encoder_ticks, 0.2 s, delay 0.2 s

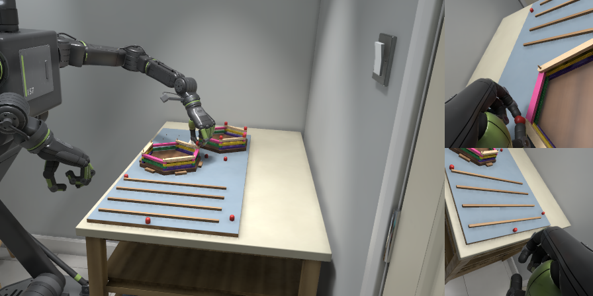R joints 75 99 -83 126 98 -46 -19, 352 -342 140, 1 0 -100, 76 65 1, 8, tips 18 30 107, 18 64 108, 7 43 74, -10 40 66, -21 39 60. L joints 78 55 -92 90 89 -40 -13, 546 234 67, 3 1 -100, -71 71 -2, 1, tips 18 -34 106, 18 -57 108, 6 -44 67, -10 -42 60, -21 -40 55. Torso joints 430. Base. Camera 760 -1135 557, -9 94 -34, 99 11 5
2896,3172,1102,3476,3166,1528,1834,8,18,30,107,18,64,108,7,43,74,-10,40,66,-21,39,60,2930,2679,1001,3076,3066,1593,1896,1,18,-34,106,18,-57,108,6,-44,67,-10,-42,60,-21,-40,55,430,0,0,2048

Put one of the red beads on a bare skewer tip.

2896,3172,1102,3476,3166,1528,1834,9,18,31,106,17,63,108,6,43,74,-10,40,66,-21,39,60,2928,2678,1001,3075,3065,1595,1895,0,18,-35,105,19,-54,107,6,-44,67,-10,-42,60,-21,-40,55,430,0,0,2048
